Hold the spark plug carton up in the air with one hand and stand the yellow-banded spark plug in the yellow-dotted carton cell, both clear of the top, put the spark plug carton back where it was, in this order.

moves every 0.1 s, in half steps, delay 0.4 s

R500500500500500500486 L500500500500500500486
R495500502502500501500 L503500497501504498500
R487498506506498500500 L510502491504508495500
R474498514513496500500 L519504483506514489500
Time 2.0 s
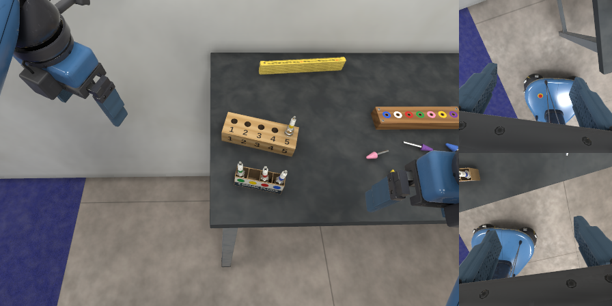C560 R564598286501599511600500493094e530567212 L446598326503600509590501457094e421567249

R463498520518494502500 L528506476510522484500
R456498522523494502500 L534508472511528481500
R453496523523494502500 L537510469512530479500
R453498523523492502500 L536510471512528479500
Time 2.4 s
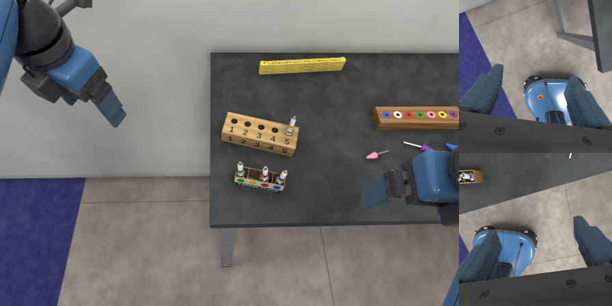C560 R560598288500598518600501495080e529568211 L449599324510599512586498449080e421569247

R455498524523492502500 L534510470512528479500
R456498527523494502500 L536508471512528479500
R454496526523494502500 L536508471511528481500
R453496523523492502500 L535508468511528481500
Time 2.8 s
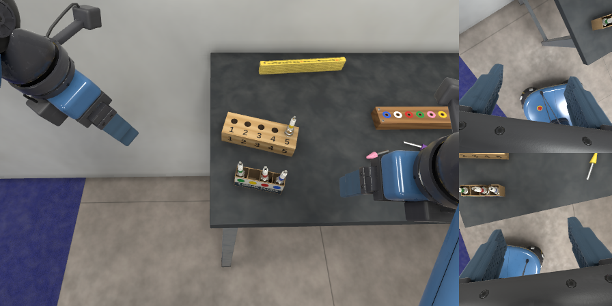C560 R550598294498594535600502501080e524572205 L457601317528594517572491431080e418574238

R455496524523492502500 L535508468512528479500
R455498524523494502500 L535506468512528479500
R455496524525494503500 L535506468511528481500
R453496523523492502500 L533508467511528481500
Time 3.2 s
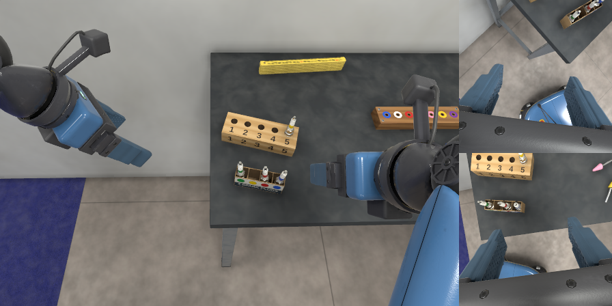C560 R541597299495588548600503506080e520574200 L464603311544588517556489418080e415577229

R453496523523492502500 L535508468512530479500
R453496523523492502500 L533508467512528479500
R456496522523494502500 L534506466512528479500
R456496522522494504500 L534506466511528481500
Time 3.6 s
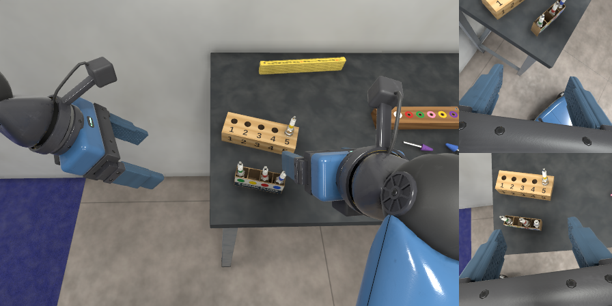C560 R531596304491578562599502512080e516577195 L472604304560579513535490407080e413579223

R456494522523492502500 L533506467511528481500
R462496518521494501500 L527506472510524484500
R472496513514496503500 L520504480507516488500
R485498507508498501500 L511502487503510492500
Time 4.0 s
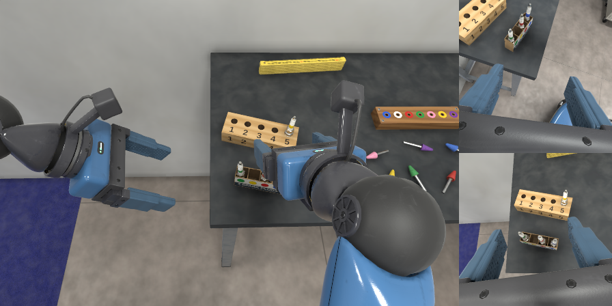C560 R521596310486566574599501517080e513578191 L480606297574567505512495401080e412580219

hold
hold
hold
B502501498
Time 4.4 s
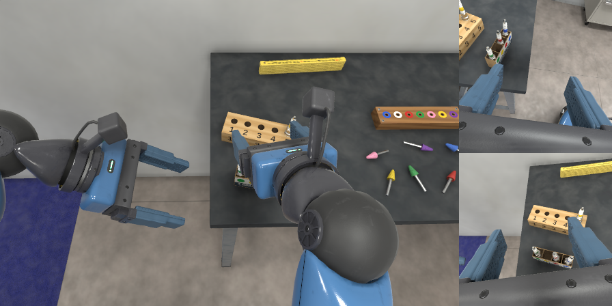C560 R514595313483557580598500520080e512579189 L484607292580560498498500400080e411580218

B507503494
R499500502 B514507489
L501502504500500500500 B521510484
B526512480
B530513477
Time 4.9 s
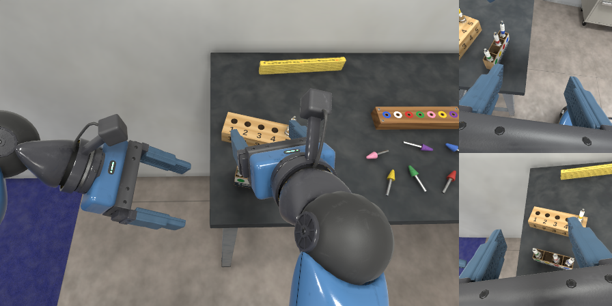C560 R515595313484557581598500520080e512579189 L485607292580560497497500400080e412580219

B532514475
B533514474
B531513475
B527512478
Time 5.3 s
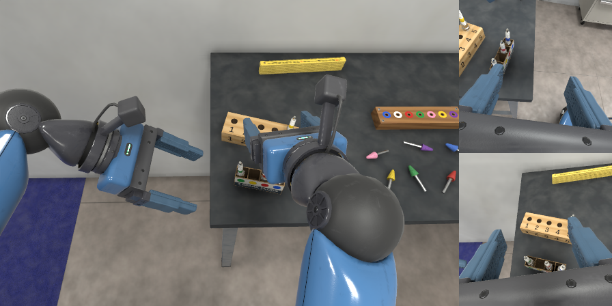C560 R521595321488557581599500515080e512579198 L490607301580560494492500400080e414580234

B523510482
B518508486
B511505491
hold
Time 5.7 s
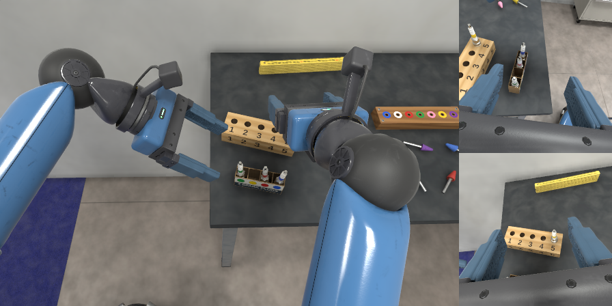C560 R532595331494557582600500507080e513579208 L500607313579560487484500401080e418580251

hold
R498498493500500500464 L500498494500500500476
R499510497 L501512496
R499528504 L506532500
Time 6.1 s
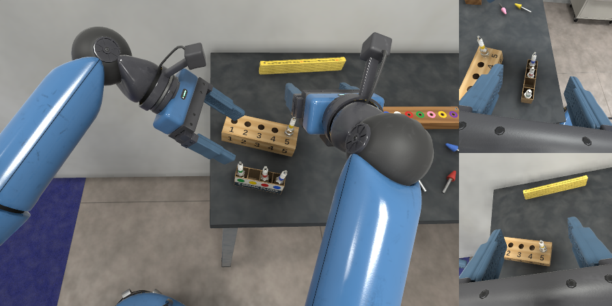C560 R538595335497557582600500503080e514579212 L505607319578560484481500402080e420580258

R497552508 L512556502500500500500
R497568508500500500460 L516574502
R496572505 L516578497
R496568505 L517578494502500501490
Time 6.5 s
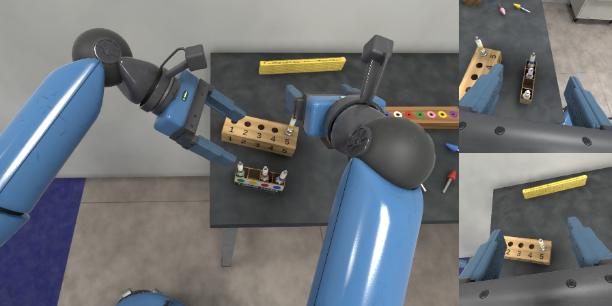C560 R538597334497557582600500503080e514579212 L505609318578560484480500402080e420580258

R497562514 L519574494
R497554525 L520568497
R498546529 L522558497
R500536530 L524548498
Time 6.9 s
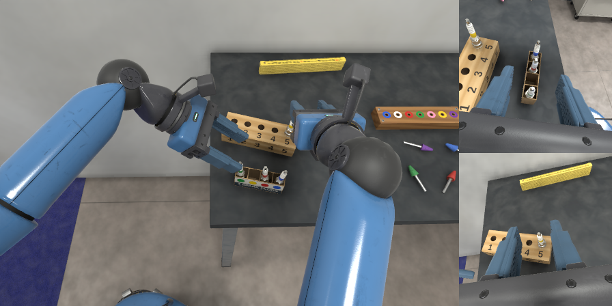C560 R537614336497557582600500503035e514579212 L509628318578560484480500402046e422579260

R499528525 L523540496
R499522521 L521532495500500500500
R498516516 L515522495
R498510510 L510514497
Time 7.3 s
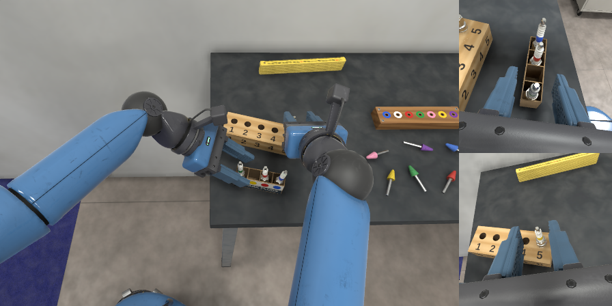C560 R536623341497557582600500503035e515577218 L513640317578560484480500402046e426578264

R500504506 L505508498
hold
hold
R501498498500500500472 L500498500500500500481
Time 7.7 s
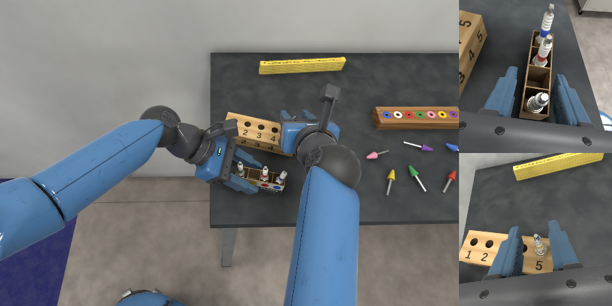C560 R536628346497557582600500503035e516575223 L517646316578560484480500402046e429577267

hold
hold
hold
L498500499
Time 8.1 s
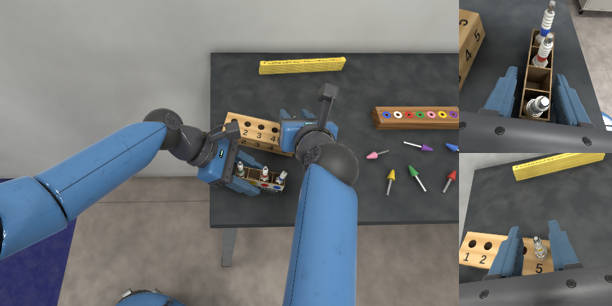C560 R536628346497557582600500503035e516575224 L518647316578560484480500402046e429577267

hold
hold
L500500500500500500494
hold
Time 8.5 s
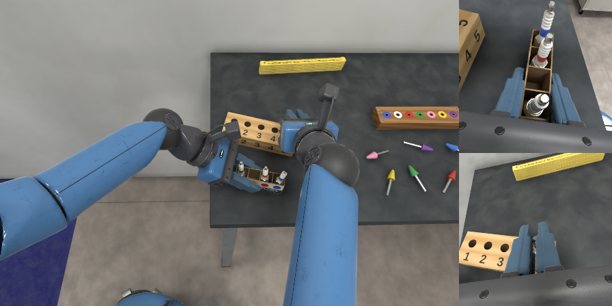C560 R536628346497557582600500503010e516575224 L518647316578560484480500402031e429577267

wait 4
L502500501
hold
hold
hold
R500490500
R500478500
R500460500 L500500500
R499442497
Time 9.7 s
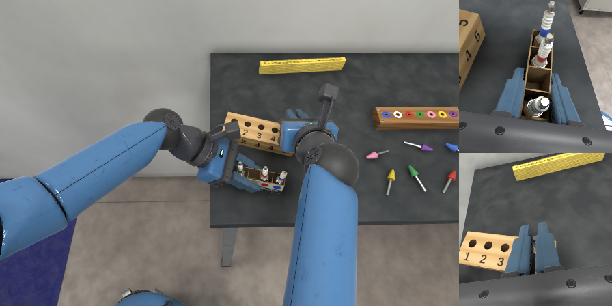C560 R536628346497557582600500503009e516575224 L518647316578560484480500402030e429576267

R498424487
R498418470
R500434442502502501500
R500452419502504501500
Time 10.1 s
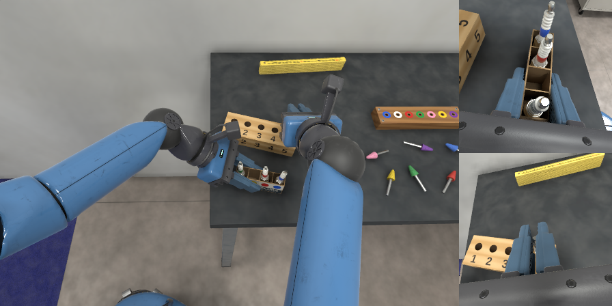C560 R536618346497557582600500503009e516576222 L518647316578560484480500402030e429576267

R497464408 L500492500
R498466406500502500500 L500482500
R498466406500504500500 L500466500
R497466408 L501452498
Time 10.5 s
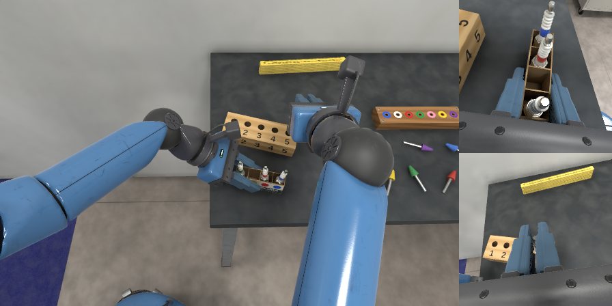C560 R536605334499557582600500502009e513579210 L518647316578560484480500402030e429577267

R496466418500504500500 L507438498500498500500
R498468435 L517432500500496500500
R500484483 L540444502501490498500
R500500528 L565456502499484497500
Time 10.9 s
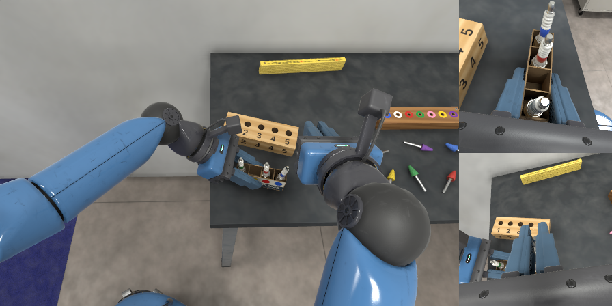C560 R535596311501557582600500499009e507581192 L518638316578560484481500402030e427578265

R502504537 L573470505498482499500
R502502524 L566480505500484500500
R500502511 L546486502501488498500
L526490499501492498500
